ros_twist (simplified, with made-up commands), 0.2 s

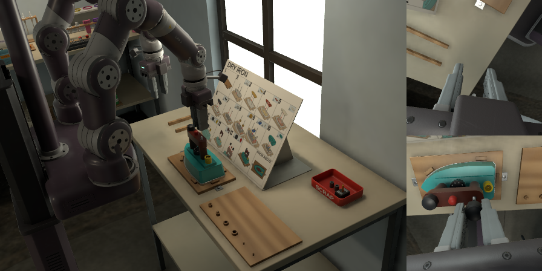R 369 -75 1014, 1 0 -100, 12 -99 0, 23. L 342 179 1036, 0 1 -100, -96 -27 0, 33. Base. Camera -113 -1151 1664, 36 79 -51, 88 -46 -10

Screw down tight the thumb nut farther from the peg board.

right_twist: {linear: {x: -0.005, y: -0.001, z: -0.078}, angular: {x: 0.00, y: 0.00, z: 0.02}}
right_gripper: {position: 0.000}
left_twist: {linear: {x: 0.000, y: 0.000, z: 0.000}, angular: {x: 0.00, y: 0.00, z: 0.00}}
left_gripper: {position: 0.033}
cmd_vel: {linear: {x: 0.000, y: 0.000}, angular: {z: 0.00}}
